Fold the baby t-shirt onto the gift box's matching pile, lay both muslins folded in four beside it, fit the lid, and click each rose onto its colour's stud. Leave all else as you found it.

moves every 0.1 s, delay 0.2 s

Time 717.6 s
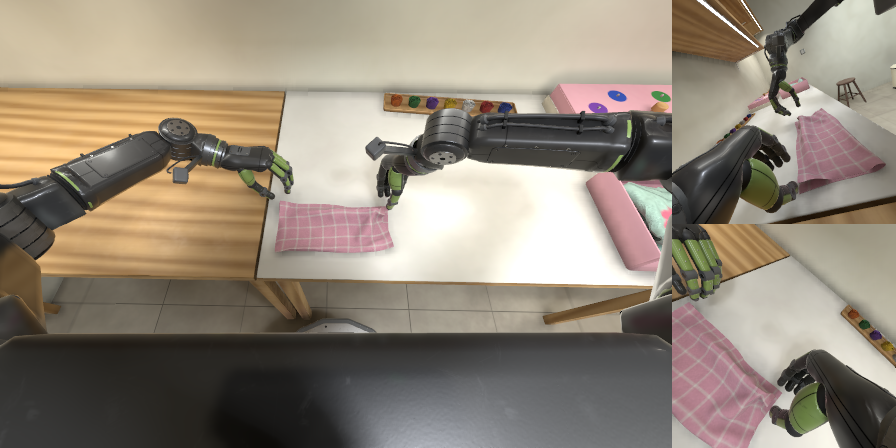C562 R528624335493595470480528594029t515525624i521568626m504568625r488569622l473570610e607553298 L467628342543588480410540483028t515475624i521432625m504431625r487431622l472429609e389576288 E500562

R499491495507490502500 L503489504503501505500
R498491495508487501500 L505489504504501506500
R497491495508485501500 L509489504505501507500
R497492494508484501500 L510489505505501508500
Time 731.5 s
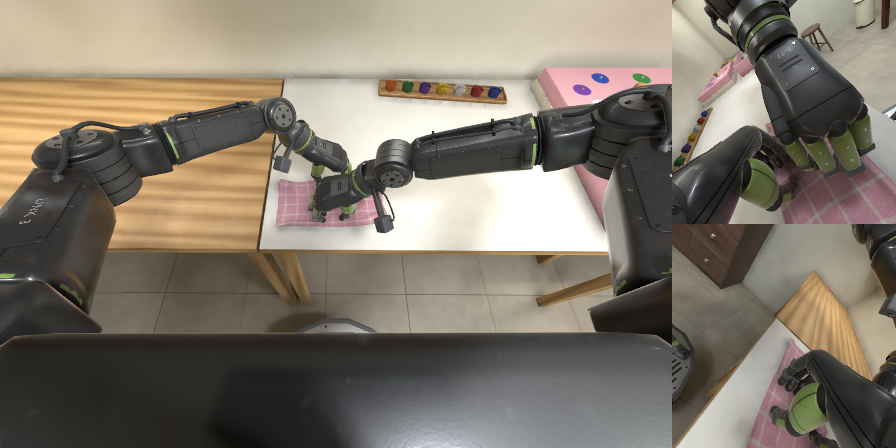C562 R498636329499599511400499500028t515526624i521569625m504568625r488565622l472567610e588556310 L498636351502600495400502500025t515474624i521433626m504433625r487432622l472430609e417571310 E500562

Rt501509497m500496499r500498500l500497500 Li500506500m500504500r500506500l500505500
R501502499i500496499r500498500 Lt500496500i500506500m500504500r500506500l501505500
R501503499i500495499m500498500r500498500l500498500 Lt500496500i500506499m500504500r500506500l500505500
Rt500504499m500498500r500498500l500498500 Lt500495500i500507499m500504500r500506500l500505500
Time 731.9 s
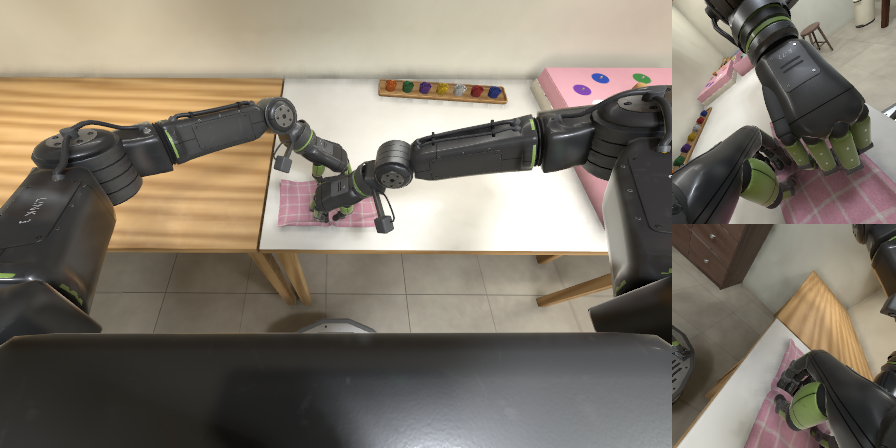C562 R498637329498599511400498500007t516541620i521562624m504563624r488563622l472565610e588556310 L498636351501600495400501500017t515470624i521439626m504437625r487437622l472435609e417571310 E500562

R502503499 Lt500495500i500506500m500504501r500506500l500505500
Rt501505499i500495499r500499500 Lt500494500i500505500m500504500r500506500l500505500
Rm500498500r500498500l500499500 Lt500498499i500506499m500505500r500506500l500505500
Rt501503500i500497500l500498500 Li500508498m499505500r500506499l500505500
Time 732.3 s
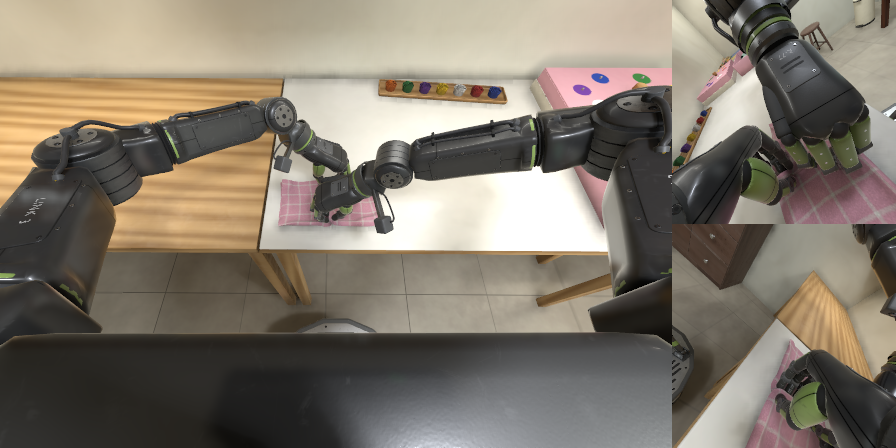C562 R497637329498599511400498500003t515542620i521561624m504560624r488560622l472562610e588557310 L498636351501600495400501500009t515467625i521445626m504442625r487445622l472442609e417571310 E500562

Rt501504499m500498500r500498500 L500503498m500505500l501505500
Ri500496500m500498500r500498500l500498500 Li500503499m500505500l501505500
Rt501505498i500495499l500498500 Lt500497500m500505500
Rm500497500r500498500 Lt500496499i499504499m500499500
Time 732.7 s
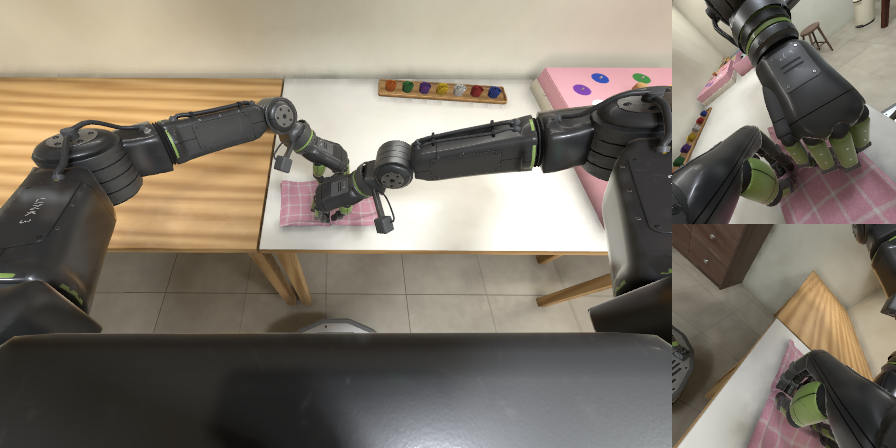C562 R497637329498599511400498500000t515544621i521559624m504559624r488558622l472560610e588557310 L498636351501600495400501500005t515468625i522448626m504448625r487452621l472448609e417571310 E500562

Rt501506498l500498500 Lt501489497i499508497m500500499
R502504499i500495499 L499503499t502483495i498512496m500502498
Rr500499500 Lt502480494i498513495m500504498
R502503499t501507498i499494499m500497499 L500503499
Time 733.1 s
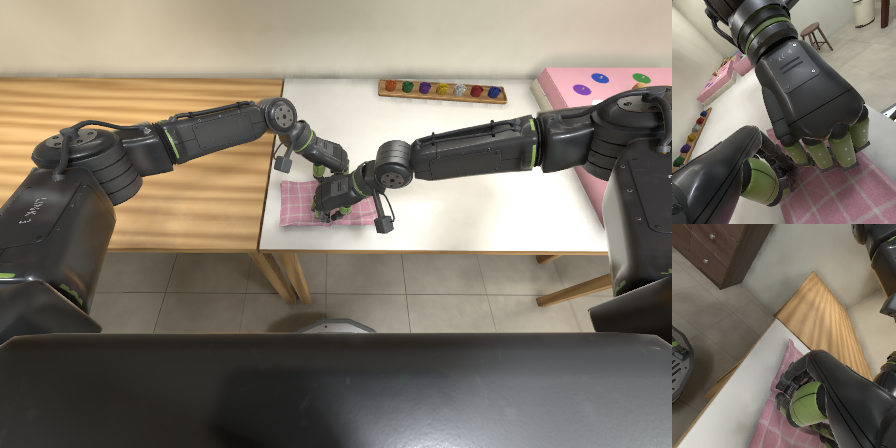C562 R497637329498599511400498500000t515544621i521558624m504558624r488556622l472558610e588557310 L498636351501600495400501500003t515467624i522448626m504450625r487453621l473451609e417571310 E500562

Rr500498500l500499500
hold
Rt502509497i500493498m500497499l500499500 Lm501504498
Rr500498499l500499500
Rm501496499
hold
R502503499l500499500 L499502500
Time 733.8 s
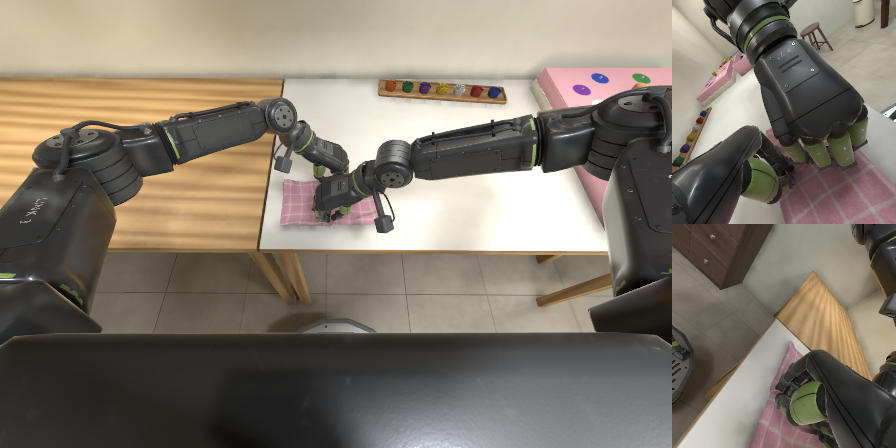C562 R497636330498599511400498500000t515543622i521557625m504557625r488554622l472556610e588556310 L498637351501600495400501500000t515463624i520450626m504450624r487453621l473451609e417571310 E500562

R502501499 L499501500
L499500500
R501501498500500499500i499492497
hold
R501500498
L500499499
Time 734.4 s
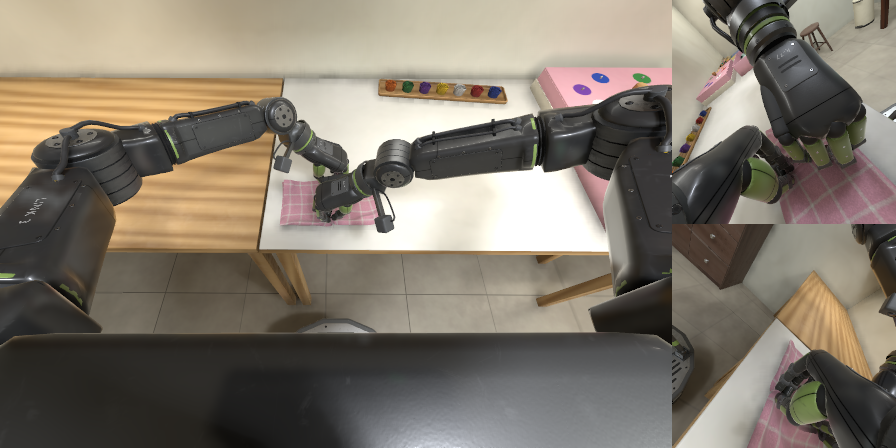C562 R498636329499599511400499500000t516543622i521558625m504556625r488554622l472555610e588556310 L498636351501600495400501500000t515463624i520450626m505450624r487453621l473451609e417571310 E500562

hold
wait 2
R500498498 L499498500
R500496499 L499496500
R500494499 L500493500
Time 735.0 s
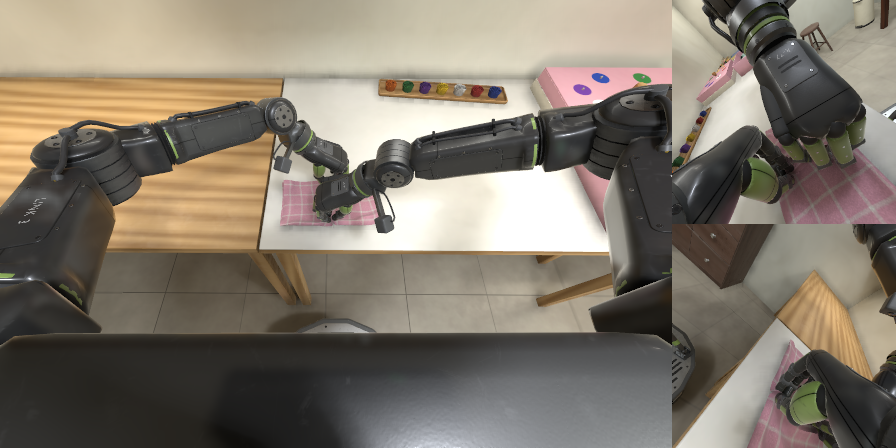C562 R498636329499599511400499500000t515543622i521558625m504556625r488554622l472555610e588556310 L498636350501600495400501500000t514463624i520450626m505450624r487453621l473451609e417571309 E500562

R500492499t501505499i500495499m500498499 L500491500
R500490498t500501500i500497499m500499499 L500490499
R500490498r500498500l500499500 L500490499
R500491499i500497499m500498500 L500490499
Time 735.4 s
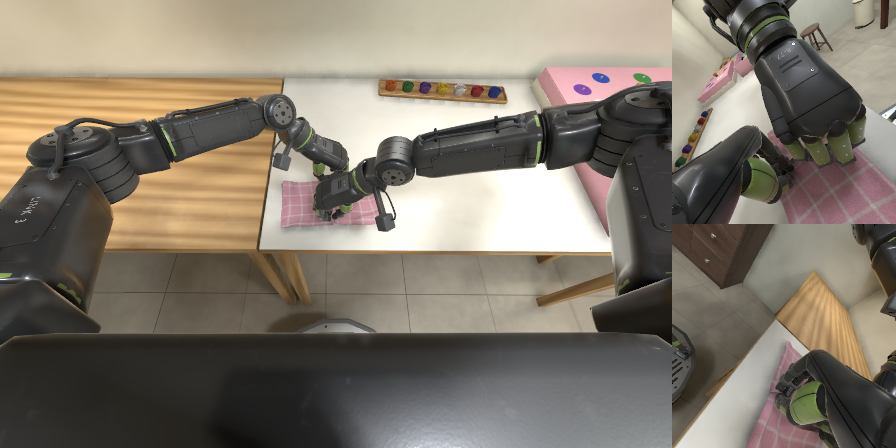C562 R498634329499599511400499500000t515543622i521557625m505556625r488554622l472555610e589555309 L498634350501600495400501500000t515463624i520450626m505450624r487453621l473451609e416569309 E500562

R500491499500500499500 L500490500
R500491499 L500490500500500501500
R500491499 L500490499
R500491499 L500491499
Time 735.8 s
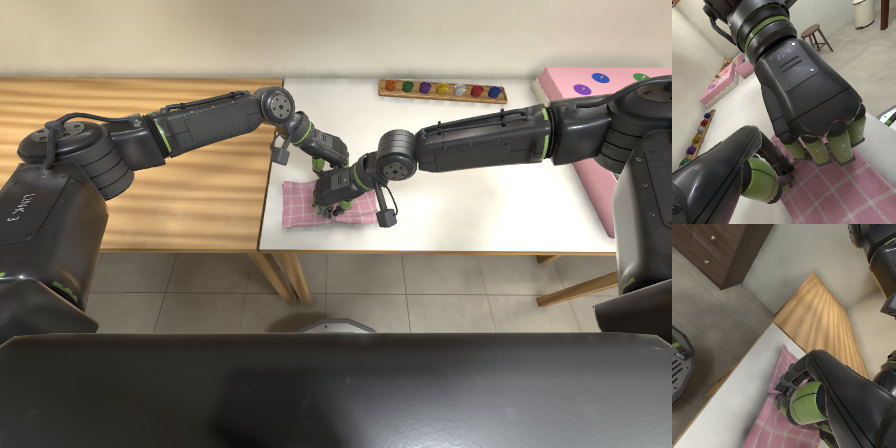C562 R498630329500599511400500500000t515542623i521556625m504555625r488553622l472554610e589553309 L498630350501600495400501500000t514463624i520450626m505450624r487453621l473451609e416568310 E500562

R500490499 L500491499
R500492499 L500492499
R500494499 L500494500
L500496500
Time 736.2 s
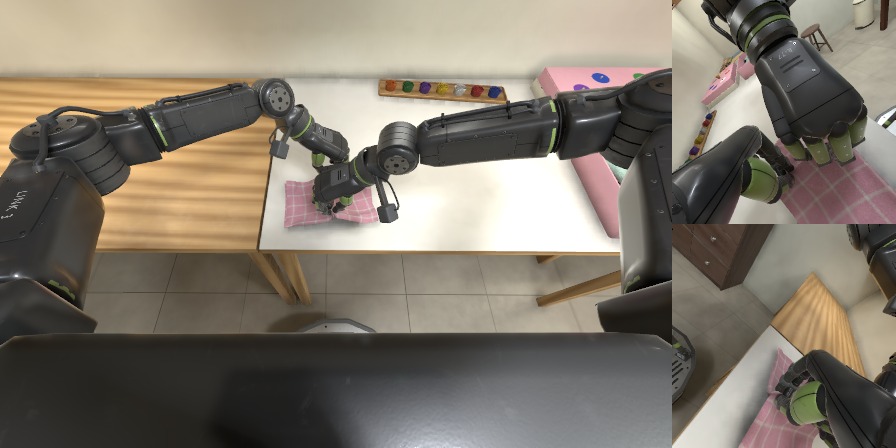C562 R498627329500599511400500500000t515542623i521556625m504555625r488553622l472554610e590551309 L498627350500600495400500500000t514463624i520450626m505450624r487453621l473451609e415566310 E500562

hold
hold
hold
R500497499 L500497499
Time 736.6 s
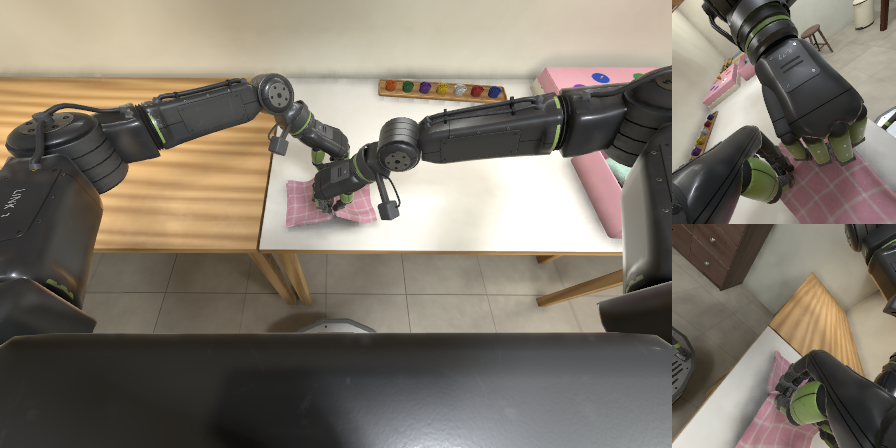C562 R498625329500599511400500500000t515542623i521556625m504555625r488553622l472554610e590550309 L498625351500600495400500500000t514463624i520450626m505450624r487453621l473451609e415565310 E500562

R500495499 L500495498499500500500
R500492499 L500492498
R500490499 L500490499
R500490499 L501489499
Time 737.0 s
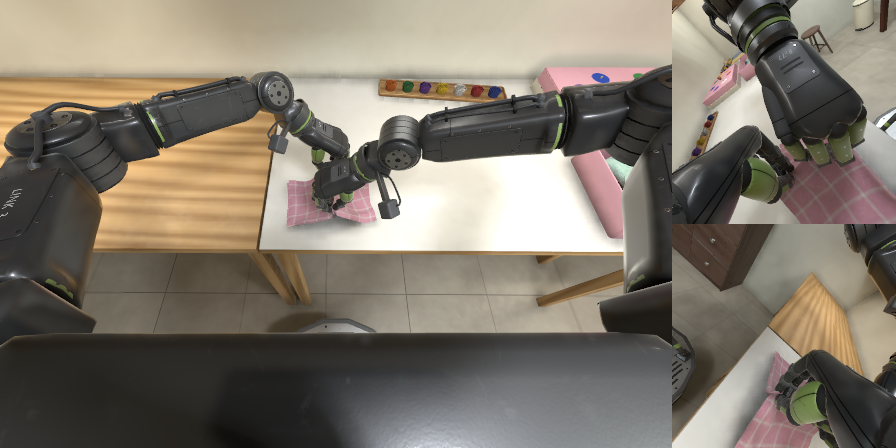C562 R498624329500599511400500500000t515542623i521556625m504555625r488553622l472554610e590550309 L498624350500600494400500500000t514463624i520450626m505450624r487453621l473451609e415565310 E500562

R500490499 L501490499
R499490499 L500490499
R499490500 L500489499e500491502
R500490500e500492500 L500489498e500491502
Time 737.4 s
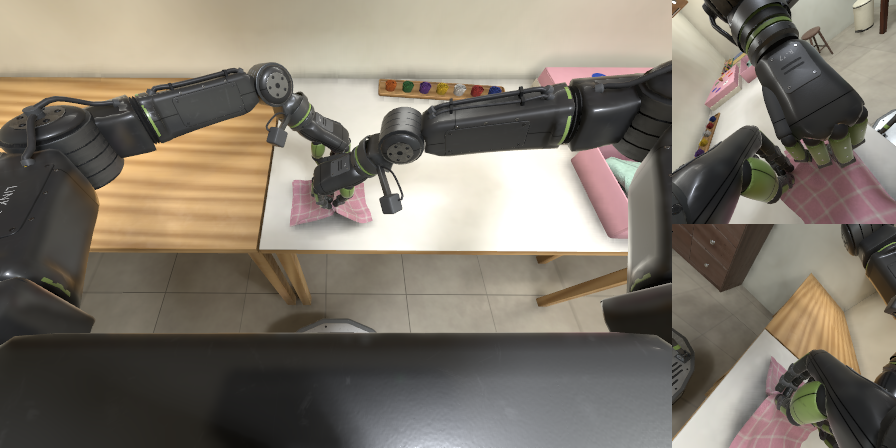C562 R498620329500599511400500500000t515542623i521556625m504555625r488552622l472554610e591548309 L498620350500600494400500500000t514463624i520450626m505450624r487453621l473451609e415563311 E500562

R500490499 L500490498499500500500
R500491499 L500492498
R500493499 L500494499
L500496499
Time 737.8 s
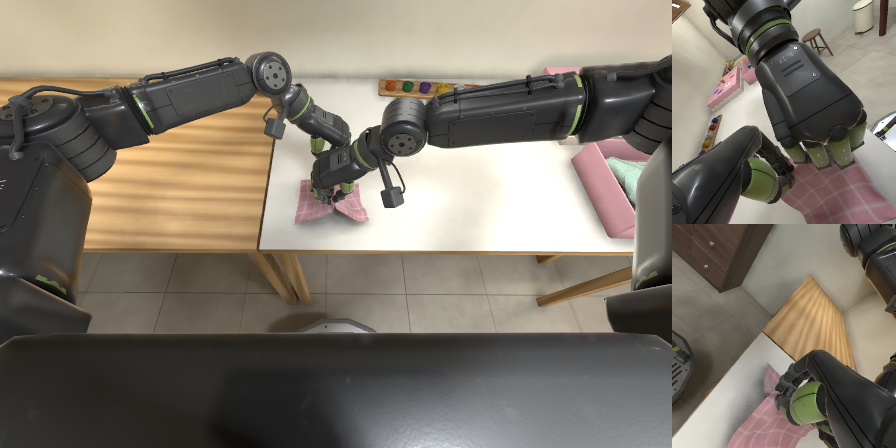C562 R498616329500599511400500500000t515542623i521556625m504555625r488552622l472554610e591545309 L498616350500600493400500500000t514463624i520450626m505450624r487453621l473451609e414560311 E500562

hold
R500499499
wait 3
R500496499 L500496499
R500493499 L500493499
R500489499 L500488499
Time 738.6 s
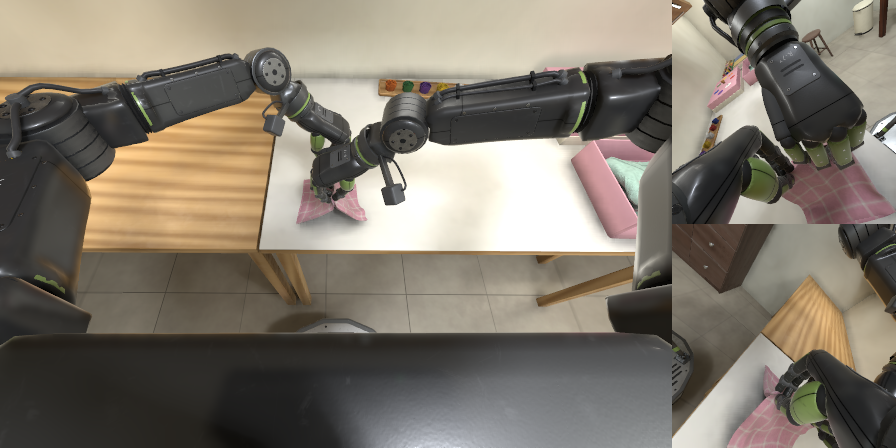C562 R498615329500599511400500500000t515542623i521556625m504555625r488552622l472554610e591544309 L498615350500600493400500500000t514463624i520450626m505450624r487453621l473451609e414559311 E500562

R500485499 L500485499
R499483499501501500500 L500483499
R499482499 L500482499
R500481499 L500481499
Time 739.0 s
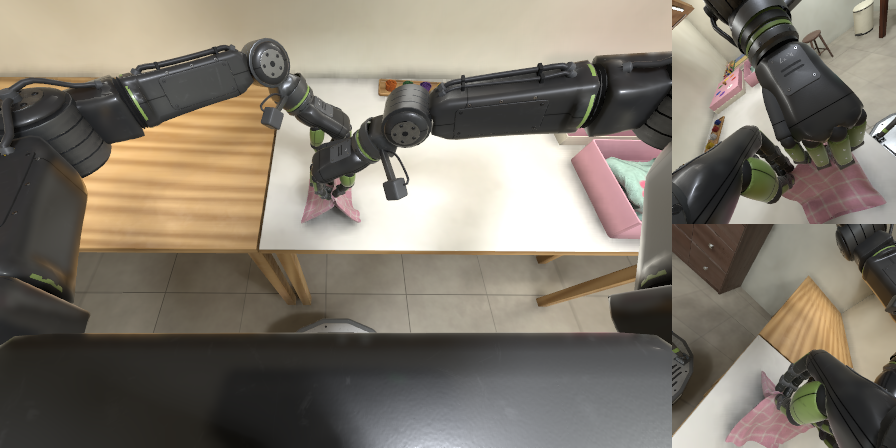C562 R498611329500599511400500500000t515542623i521556625m504555625r488552622l472554610e592542308 L498611350500600493400500500000t514463624i520450626m505450624r487453621l473451609e414557311 E500562

R500481499 L500481499
R500481499 L500481499
R500481500 L500481499
R500481500e501489498 L500481499
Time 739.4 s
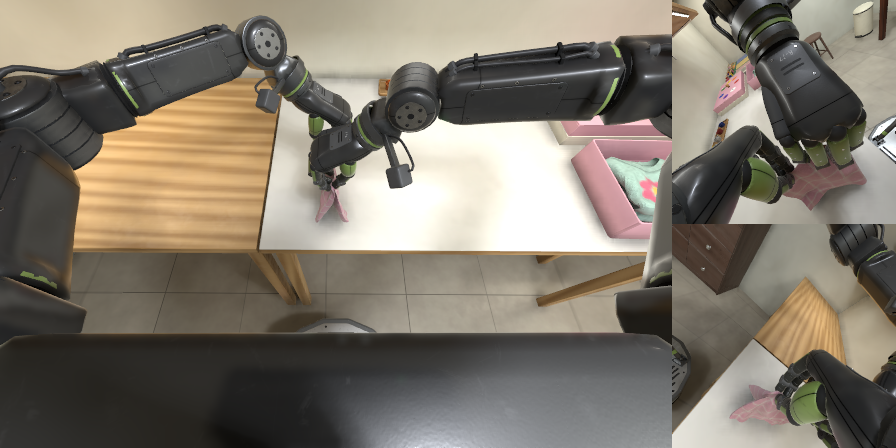C562 R498604329500599512400500501000t515542623i521556625m504555625r488552622l472554610e593538307 L498604350500600493400500500000t514463624i520450626m505450624r487453621l473451609e413554311 E500562

R500481499 L500481499
R500482499 L500481499e501488501
R500482499 L500481499
R499481500 L500481499
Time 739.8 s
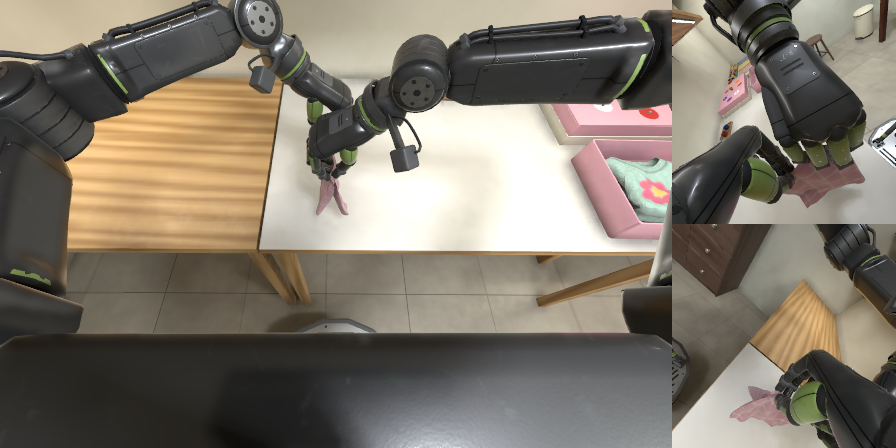C562 R498596329500599512400500500000t515542623i521556625m504555625r488552622l472554610e593534306 L498596350500600493400500500000t514463624i520450626m505450624r487453621l473451609e413550312 E500562

R499481499 L501481499
R500481499 L500481499501500500500
R500481499 L500481499
R500483500 L500483499
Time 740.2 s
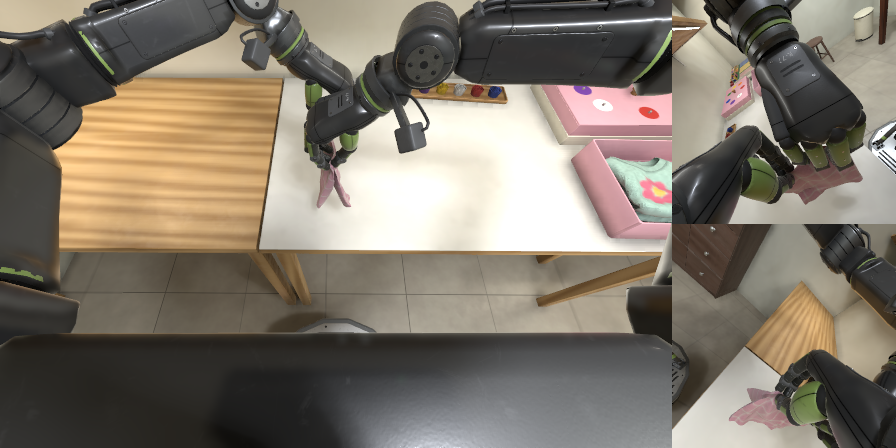C562 R498588329500599512400500500000t515542623i521556625m504555625r488552622l472554610e594531306 L498588350500600493400500500000t514463624i520450626m505450624r487453621l473451609e414546312 E500562

R500485499 L500485499
R500488499e498492499 L500487499
R500491499 L500491499
R499495499 L500495499
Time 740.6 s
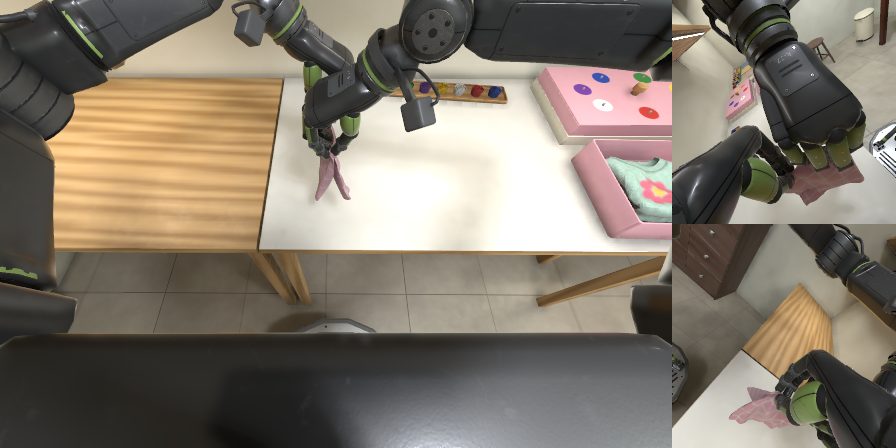C562 R498581329500599512400500500000t515542623i521556625m504555625r488552622l472554610e594528305 L498581350500600494400500500000t514463624i520450626m505450624r487453621l473451609e414543312 E500562

hold
hold
hold
hold
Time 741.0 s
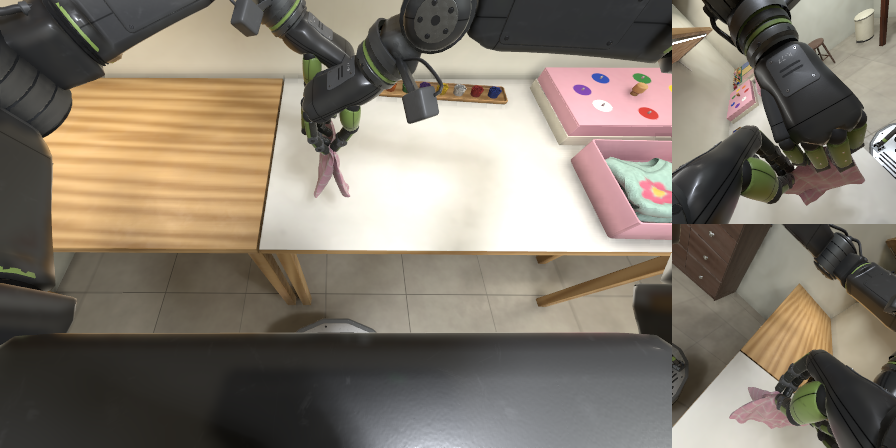C562 R498579329500599511400500500000t515542623i521556625m504555625r488552622l472554610e594527304 L498579350500600494400500500000t514463624i520450626m505450624r487453621l473451609e414542312 E500562

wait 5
B500499500
B500496500
B500491500
B500487500
B500482500
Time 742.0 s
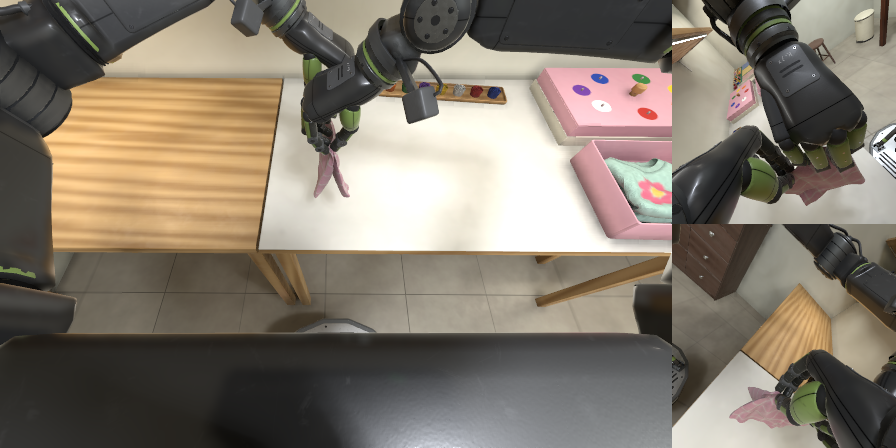C562 R498579329500599511400500500000t515542623i521556625m504555625r488552622l472554610e594527304 L498579350500600494400500500000t514463624i520450626m505450624r487453621l473451609e414542312 E500562

B500478500
B500474500
B500470500
B500466500
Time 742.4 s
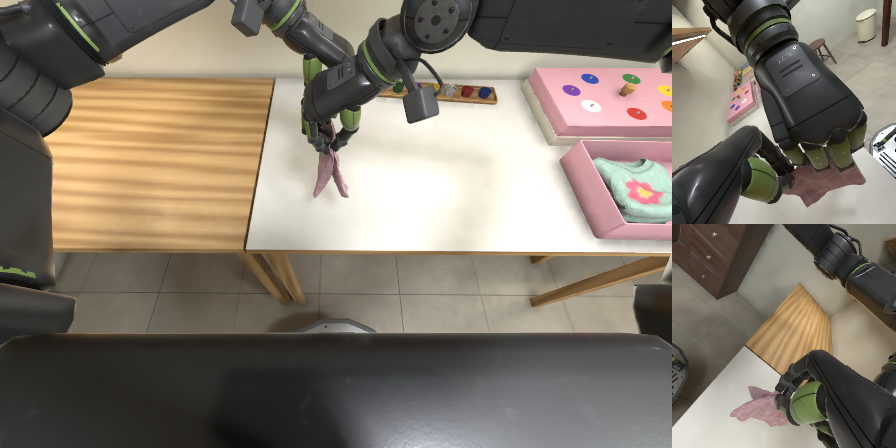C562 R498579329500599511400500500000t515542623i521556625m504555625r488552622l472554610e593527304 L498579350500600494400500500000t514463624i520450626m505450624r487453621l473451609e413542312 E500562

B500462500
B500458500
B500455500
B500452500
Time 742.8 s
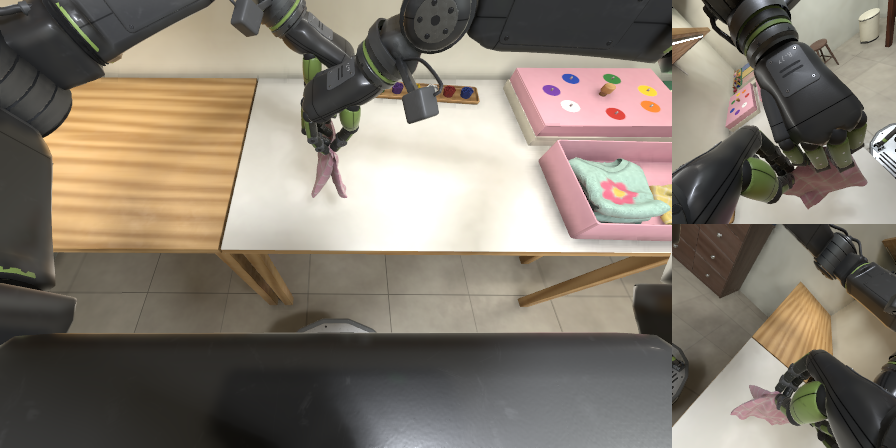C562 R498579329500599511400500500000t515542623i521556625m504555625r488552622l472554610e592527304 L498579350500600494400500500000t514463624i520450626m505450624r487453621l473451609e412542312 E500562

B500448500
B500445500
B500443500
B500441500
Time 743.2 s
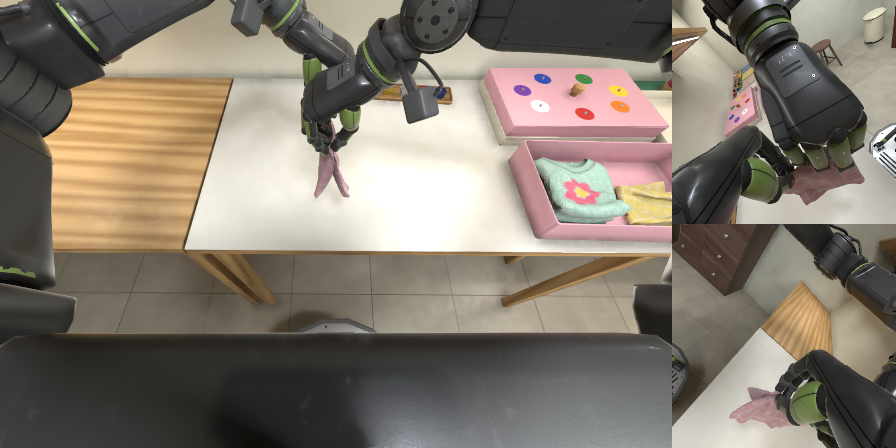C562 R498579329500599511400500500000t515542623i521556625m504555625r488552622l472554610e591527304 L498579350500600494400500500000t514463624i520450626m505450624r487453621l473451609e412542312 E500562

B500438500
B501436500
B501434500
B500433500
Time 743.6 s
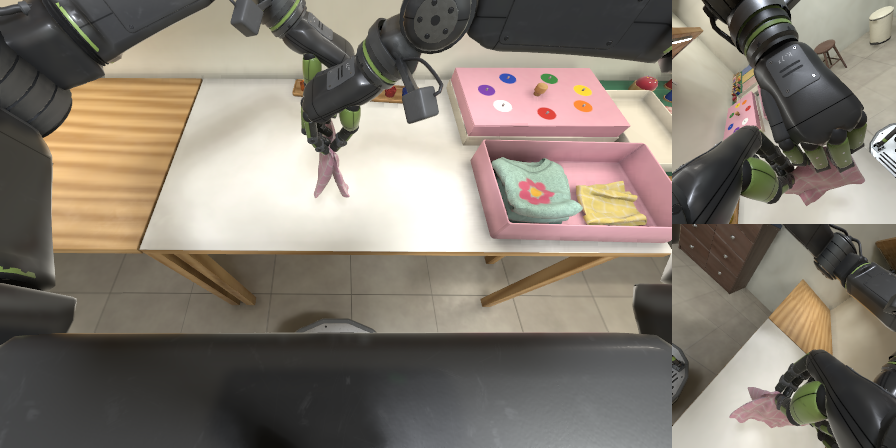C562 R498579329500599511400500500000t515542623i521556625m504555625r488552622l472554610e594527304 L498579350500600494400500500000t514463624i520450626m505450624r487453621l473451609e414542312 E500562

B500431500
R501498498 B500431500
B500430500
B500429500
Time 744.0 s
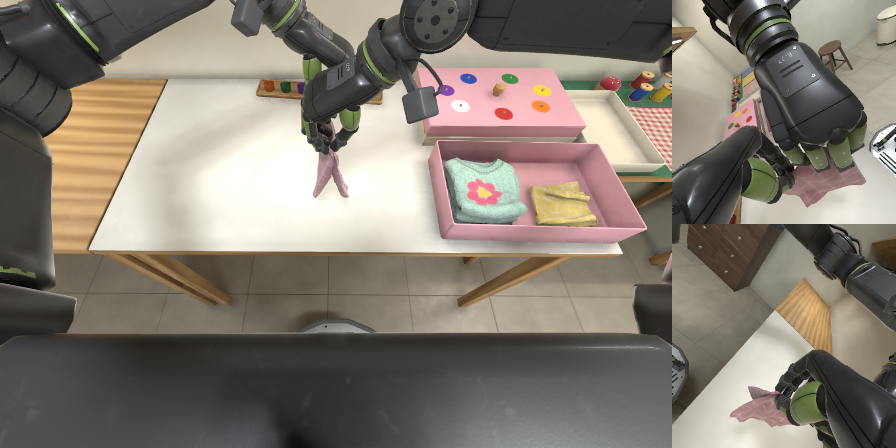C562 R498579329500599511400500500000t515542623i521556625m504555625r488552622l472554610e590527304 L498579350500600494400500500000t514463624i520450626m505450624r487453621l473451609e410542312 E500562

B500429500
B500429500
B500429500
B500431500
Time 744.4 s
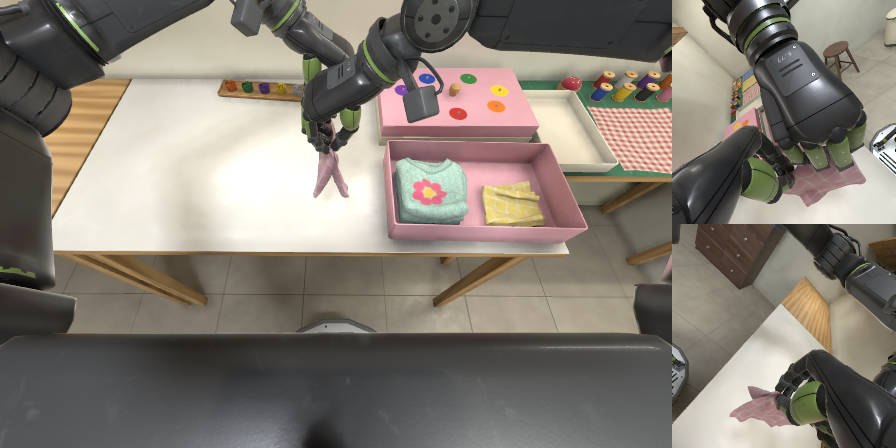C562 R498579329500599511400500500000t515542623i521556625m504555625r488552622l472554610e590527304 L498579350500600494400500500000t514463624i520450626m505450624r487453621l473451609e410542312 E500562

B500431500
B500434500
B500435500
B500437500
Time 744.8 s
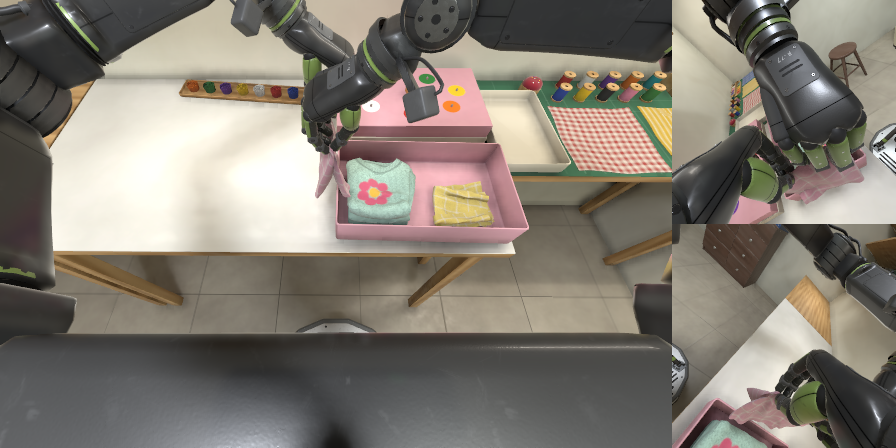C562 R498579329500599511400500500000t515542623i521556625m504555625r488552622l472554610e590527304 L498579350500600494400500500000t514463624i520450626m505450624r487453621l473451609e410542312 E500562

B501438500
B501440500
B500443500
B500445500
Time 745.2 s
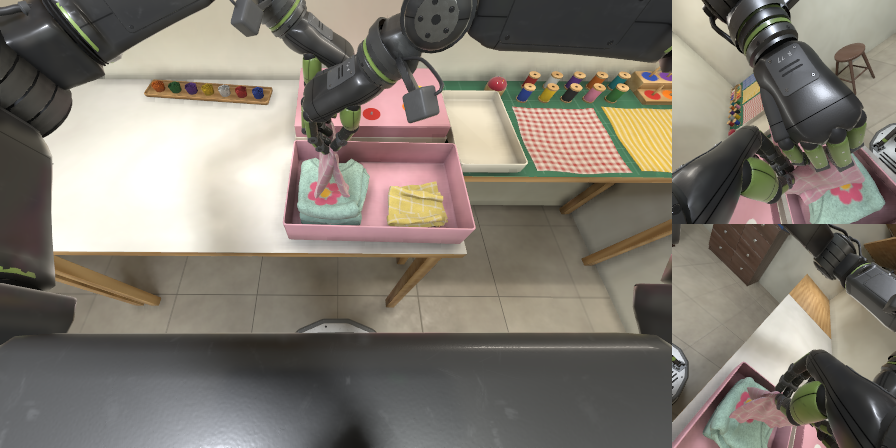C562 R498579329500599511400500500000t515542623i521556625m504555625r488552622l472554610e590527304 L498579350500600494400500500000t514463624i520450626m505450624r487453621l473451609e411542312 E500562

R499499498 B500449500
B500452500
B500455500
B500458500
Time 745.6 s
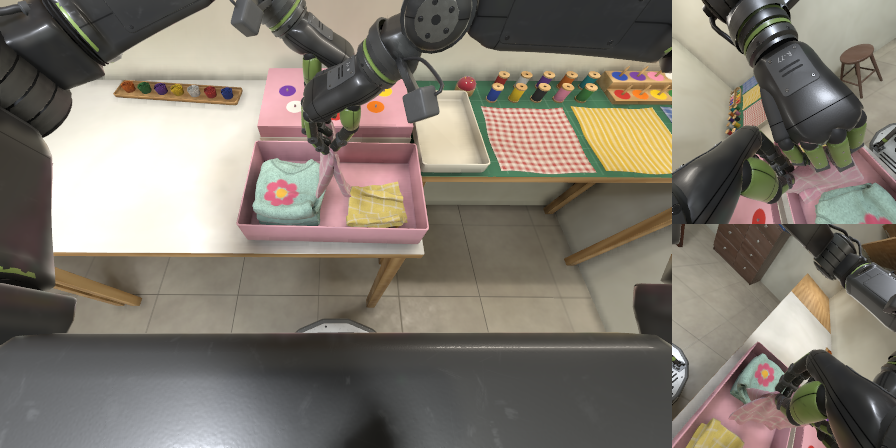C562 R498579329500599511400500500000t515542623i521556625m504555625r488552622l472554610e591527304 L498579350500600494400500500000t514463624i520450626m505450624r487453621l473451609e411542312 E500562

B500463500
B500467500
B500470500
B500474500
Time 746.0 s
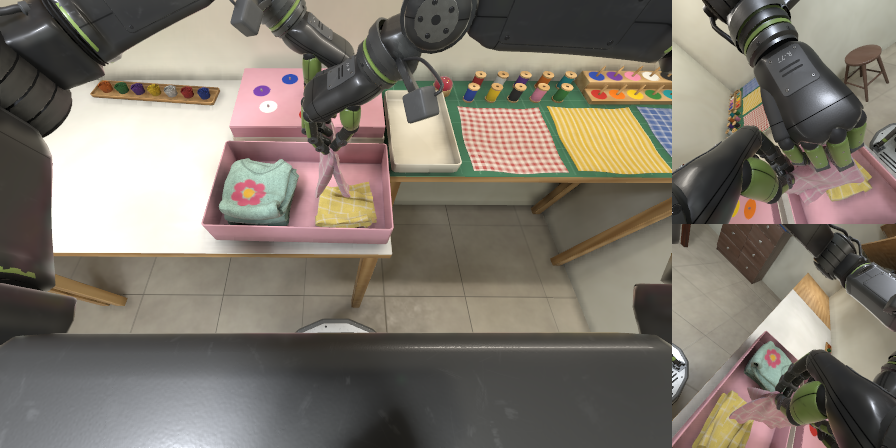C562 R498579329500599511400500500000t515542623i521556625m504555625r488552622l472554610e591527304 L498579350500600494400500500000t514463624i520450626m505450624r487453621l473451609e412542312 E500562

B500478500
B500482500
B500486500
B500491500
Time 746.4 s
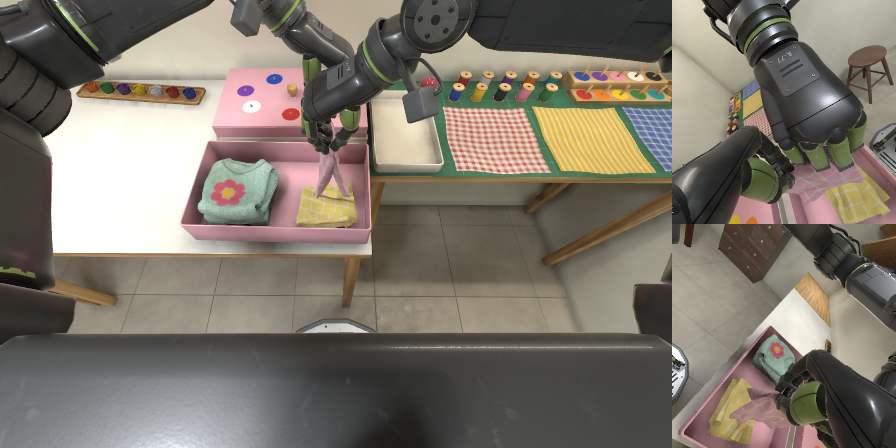C562 R498579329500599511400500500000t515542623i521556625m504555625r488552622l472554610e592527304 L498579350500600494400500500000t514463624i520450626m505450624r487453621l473451609e413542312 E500562

B500496500
hold
hold
hold
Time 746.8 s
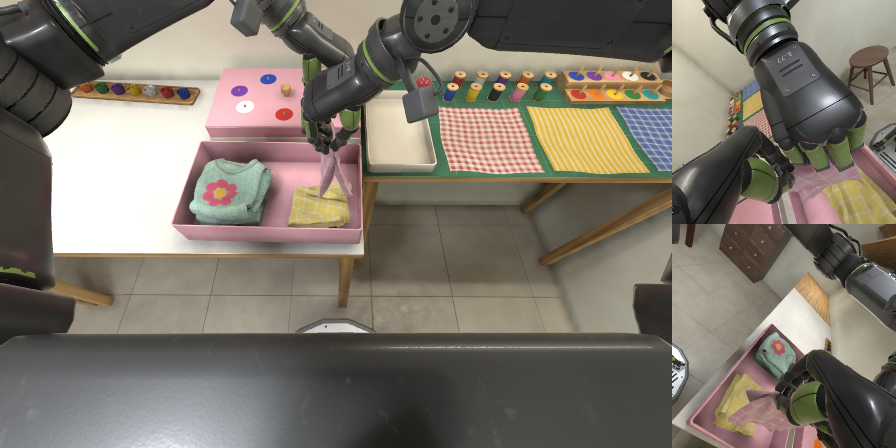C562 R498579329500599511400500500000t515542623i521556625m504555625r488552622l472554610e593527304 L498579350500600494400500500000t514463624i520450626m505450624r487453621l473451609e413542312 E500562

hold
hold
hold
hold
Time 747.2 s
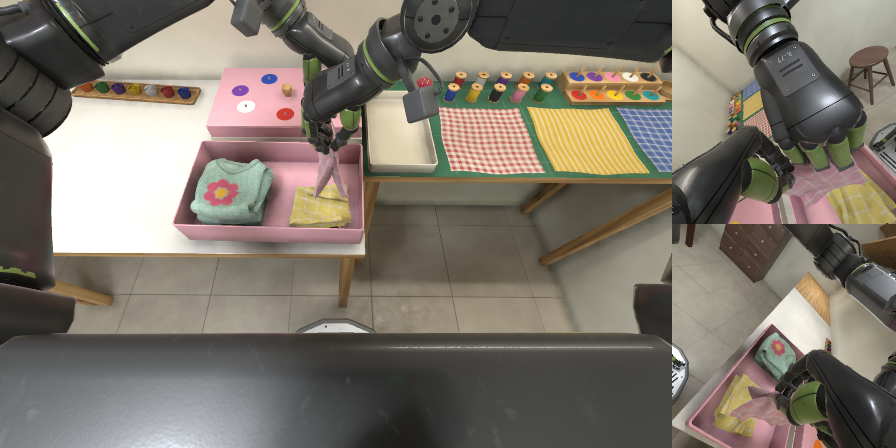C562 R498579329500599511400500500000t515542623i521556625m504555625r488552622l472554610e594527304 L498579350500600494400500500000t514463624i520450626m505450624r487453621l473451609e414542312 E500562

hold
hold
hold
hold
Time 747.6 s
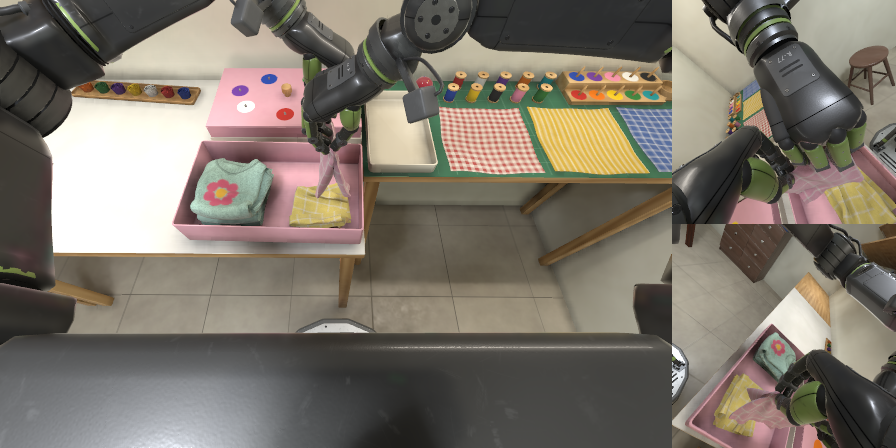C562 R498579329500599511400500500000t515542623i521556625m504555625r488552622l472554610e594527304 L498579350500600494400500500000t514463624i520450626m505450624r487453621l473451609e414542312 E500562

hold
hold
hold
hold
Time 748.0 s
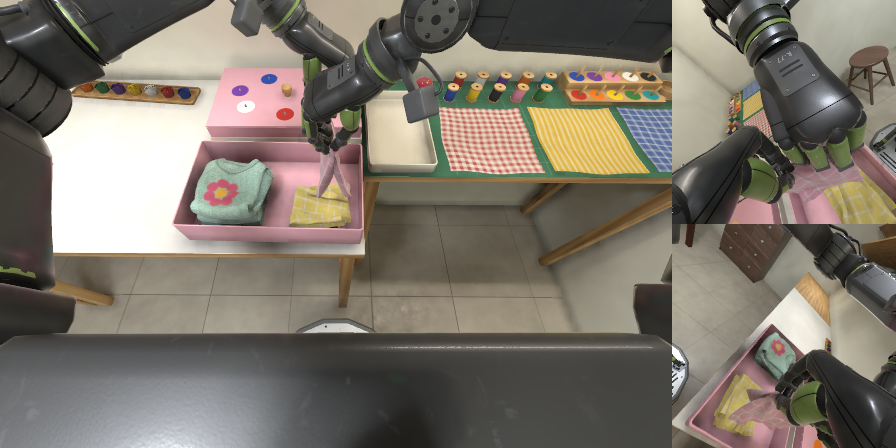C562 R498579329500599511400500500000t515542623i521556625m504555625r488552622l472554610e594527304 L498579350500600494400500500000t514463624i520450626m505450624r487453621l473451609e414542312 E500562

hold
hold
R500502498 L500502498
R501505498 L500505498
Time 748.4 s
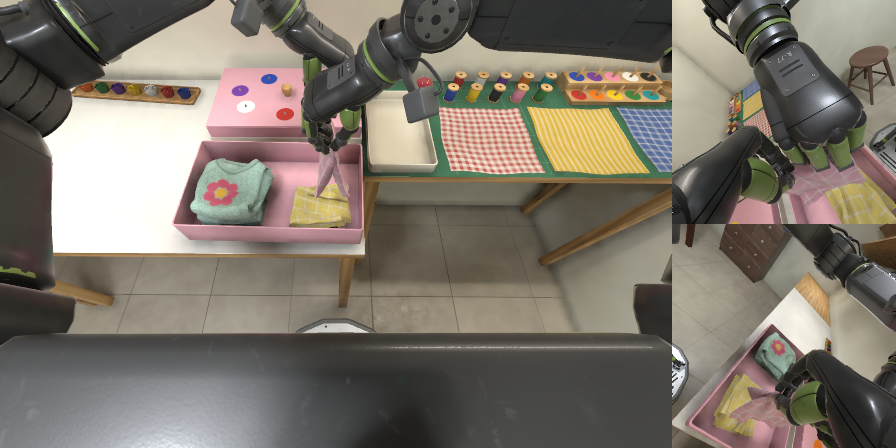C562 R498579329500599511400500500000t515542623i521556625m504555625r488552622l472554610e594527304 L498579350500600494400500500000t514463624i520450626m505450624r487453621l473451609e414542312 E500562

R501509497 L500509497
R501513497 L501512497
R502515497 L501515497
R502515497 L502515497
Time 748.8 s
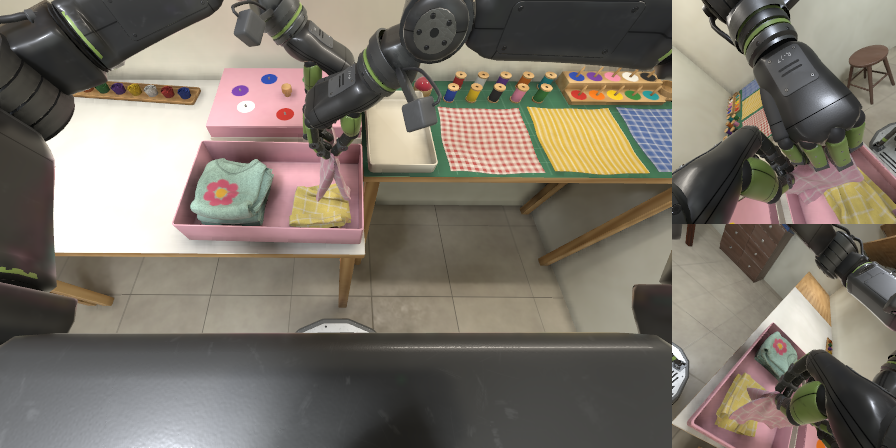C562 R498582329500599511400500500000t515542623i521556625m504555625r488552622l472554610e594528304 L498582350500600494400500500000t514463624i520450626m505450624r487453621l473451609e414543312 E500562

R502515497 L502515497
R502515498 L502515498
R502515498 L502515499
R503514499e502504500 L503514499
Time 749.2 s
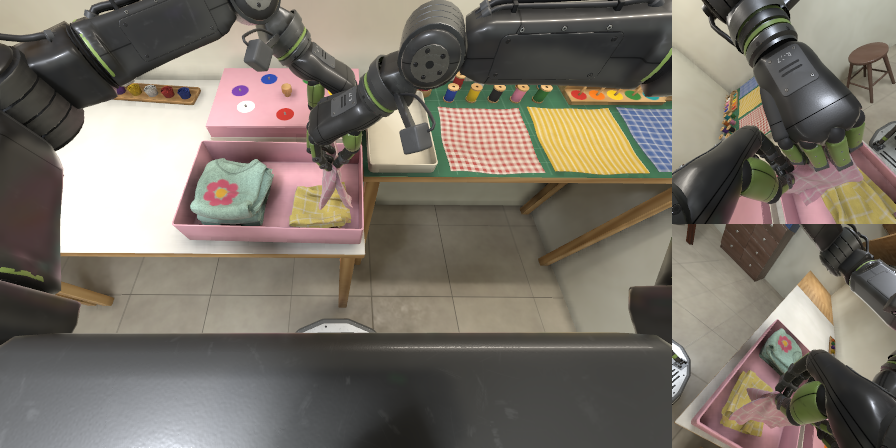C562 R499589328500599511400500500000t515542623i521556625m504555625r488552622l472554610e595531305 L499589349500600494400500500000t514463624i520450626m505450624r487453621l473451609e413547312 E500562

R506513499 L505513499
R508511499 L508511499
R510510499 L510510499
R512508499 L512508499e512501505
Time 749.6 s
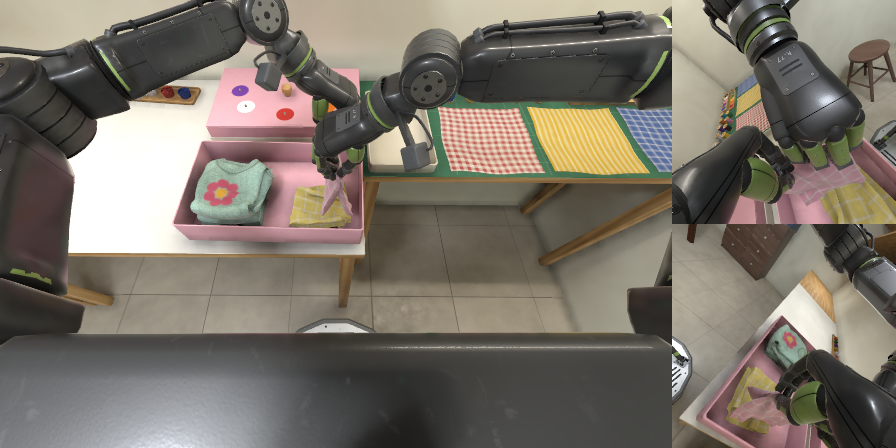C562 R501595328500599511400500500000t515542623i521556625m504555625r488552622l472554610e596533305 L501595349500600494400500500000t514463624i520450626m505450624r487453621l473451609e414550312 E500562

R513507499 L513506499
R513507498 L513505499
R512506498 L512506498
R510505499 L510505499
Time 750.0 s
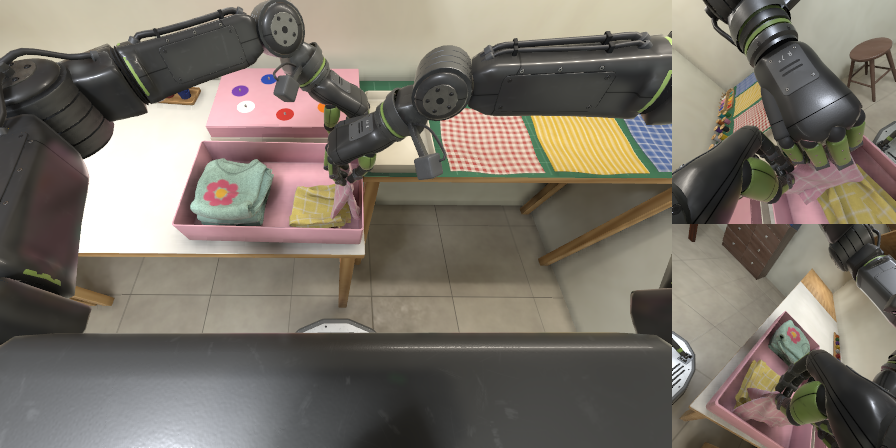C562 R506599328500599512400500500000t515542623i521556625m504555625r488552622l472554610e600536303 L506599349500600494400500500000t514463624i520450626m505450624r487453621l473451609e418551314 E500562

R507505499 L507505499
R505505499 L504505499
R502505499 L502505499
R499504499 L499504499
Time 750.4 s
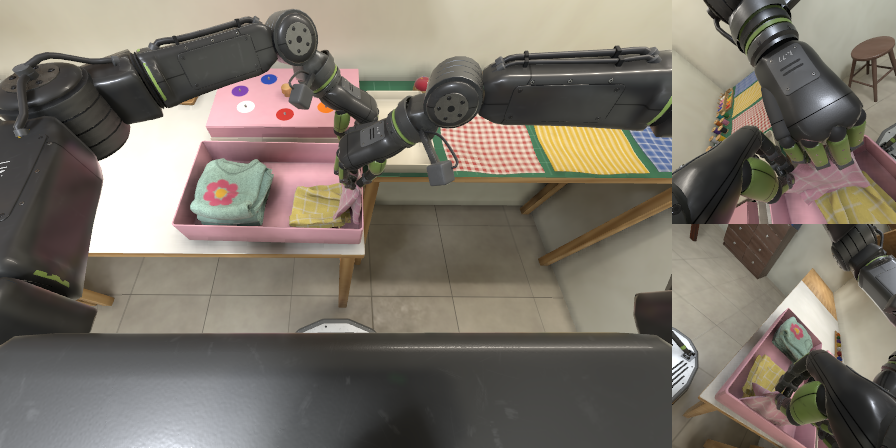C562 R510602328500599512400500500000t515542623i521556625m504555625r488552622l472554610e603539300 L510602349500600494400500500000t514463624i520450626m505450624r487453621l473451609e422553315 E500562

R495504499500500499500 L495504499500500499500
R492503499500500498500 L492503499500500498500
R488502499500500498500 L489502498500500498500
R486501499500500498500 L486501498500500498500
